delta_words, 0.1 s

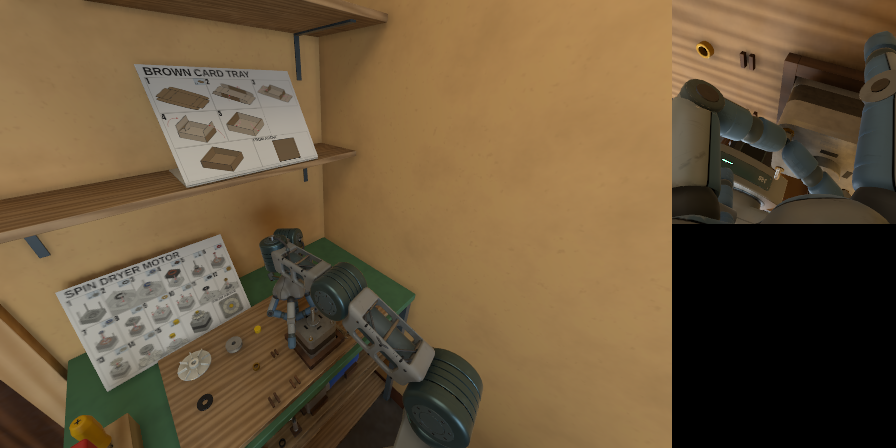R -128 628 477, 5 91 -41, 99 0 12, 3, tips 0 -11 127, 100 0 156, 0 11 128, -98 0 156. Base. Camera 729, 0 50 87, 100 0 0

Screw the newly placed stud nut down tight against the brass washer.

R right 2 away 1 ccw 18 open 9t500496500i499500500m500505500r500500500 B500500500
